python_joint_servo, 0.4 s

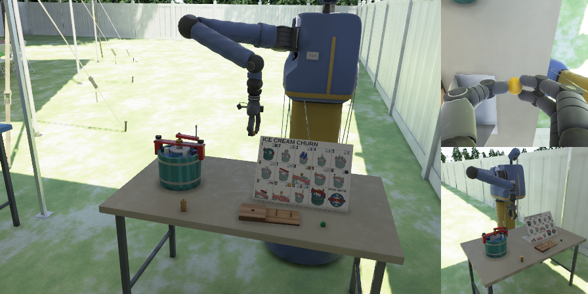R joints 105 55 -123 132 -70 -5 -16, 527 -309 226, -4 0 -100, -100 2 4, 16, tips 0 -21 158, 15 18 160, -15 17 160. Torso joints 785. Base. Camera 2317 -8 822, -91 -24 -35, -26 97 1
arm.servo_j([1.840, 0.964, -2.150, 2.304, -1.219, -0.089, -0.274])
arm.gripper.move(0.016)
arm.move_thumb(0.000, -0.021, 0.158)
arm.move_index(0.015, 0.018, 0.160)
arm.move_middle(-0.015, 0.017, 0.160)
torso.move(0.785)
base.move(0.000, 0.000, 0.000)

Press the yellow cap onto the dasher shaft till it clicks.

arm.servo_j([1.938, 1.068, -2.154, 2.179, -1.289, 0.018, -0.488])
arm.gripper.move(0.001)
arm.move_thumb(0.000, -0.015, 0.156)
arm.move_index(0.015, 0.013, 0.158)
arm.move_middle(-0.015, 0.011, 0.157)
torso.move(0.783)
